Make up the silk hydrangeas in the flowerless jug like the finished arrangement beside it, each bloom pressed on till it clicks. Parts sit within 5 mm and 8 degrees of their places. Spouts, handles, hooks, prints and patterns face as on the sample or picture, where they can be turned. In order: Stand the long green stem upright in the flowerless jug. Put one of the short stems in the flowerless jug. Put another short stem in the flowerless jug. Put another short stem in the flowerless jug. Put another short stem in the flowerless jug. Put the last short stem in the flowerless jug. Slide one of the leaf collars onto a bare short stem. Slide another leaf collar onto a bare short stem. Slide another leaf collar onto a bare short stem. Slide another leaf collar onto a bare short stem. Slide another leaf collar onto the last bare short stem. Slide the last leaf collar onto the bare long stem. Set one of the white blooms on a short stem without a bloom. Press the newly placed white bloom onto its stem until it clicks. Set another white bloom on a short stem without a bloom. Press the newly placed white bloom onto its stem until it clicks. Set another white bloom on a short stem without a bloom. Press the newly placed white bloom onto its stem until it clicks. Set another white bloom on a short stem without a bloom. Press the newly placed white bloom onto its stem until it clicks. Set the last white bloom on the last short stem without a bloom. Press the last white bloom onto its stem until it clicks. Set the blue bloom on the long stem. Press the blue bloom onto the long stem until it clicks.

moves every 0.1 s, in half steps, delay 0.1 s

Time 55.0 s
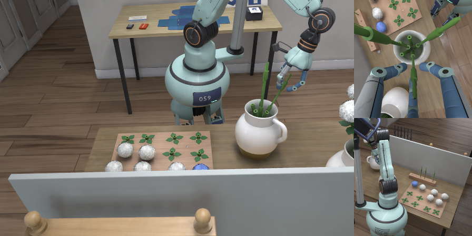C539 R588657482466594498577529557031t500477647i521512647m480512646e550557531

R510470501
R516454502
R520444500
R520442498
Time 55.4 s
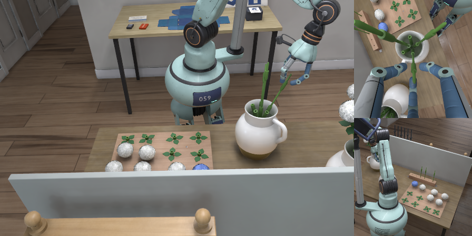C539 R591648482466594498577529557031t500477647i520512647m480512646e549556533

R506450483500500498500
R477474453501500494500
R454500430501500492500
R440522423501500492500
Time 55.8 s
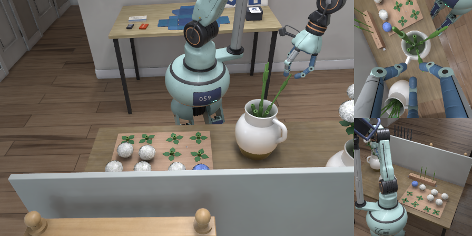C539 R588641473470595498578526557031t500477647i520512647m480512646e547555531

R437532420501500492500
R435534420499500492500
R434534422499500492500
R434536422499500492500
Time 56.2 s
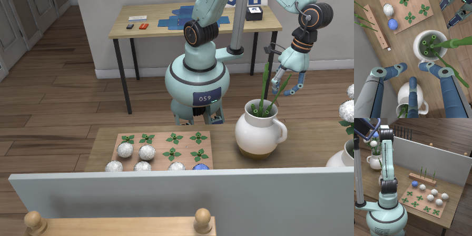C539 R574649456476597499580520557031t500477647i520512647m480512646e543558523

R432534424499500492500
R430534426499498492500
R428536427499498492500
R425536431499500492500
